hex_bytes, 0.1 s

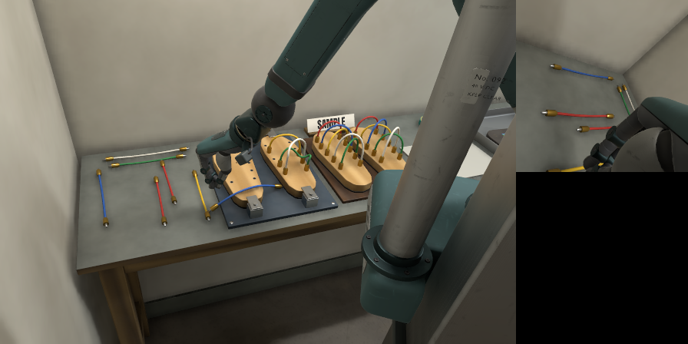R -60 524 633, 1 100 -1, -88 1 47, 0, tips 15 41 124, 22 51 126, 4 50 124. Base. Camera 612, 4 61 79, 100 -6 0

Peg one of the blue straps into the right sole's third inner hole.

7D77F58167C386989DEFC8007B380C80585A80C80084E807800800800
